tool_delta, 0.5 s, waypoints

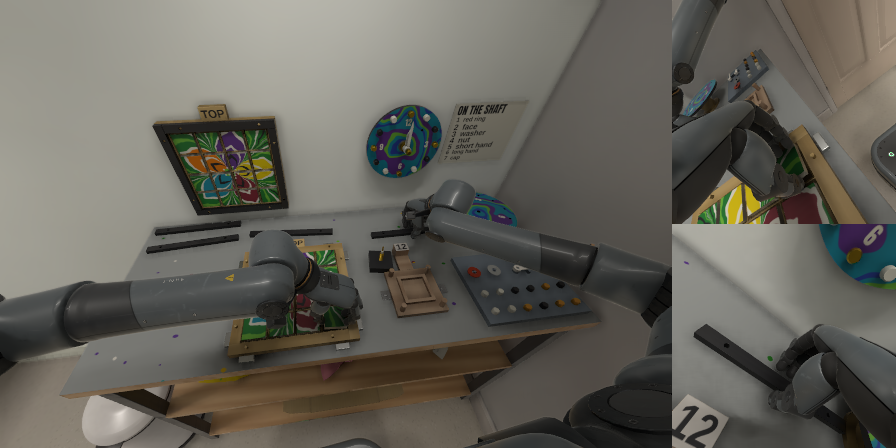R 227 532 537, 0 100 1, -13 -1 99, 29, tips 17 24 124, 26 70 125, 6 70 124, -13 40 67. L 3 512 250, -1 100 0, -99 -1 -10, 36, tips 17 -13 124, 25 -67 124, 6 -64 123, -14 -43 57. Base. Camera 548, 0 69 72, 100 0 0

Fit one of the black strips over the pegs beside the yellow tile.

R499500502501500499501t500497500i501500500m500500500r500499499 L499498498500500501485t500489499i499504500m500500500r500500500 B500500500
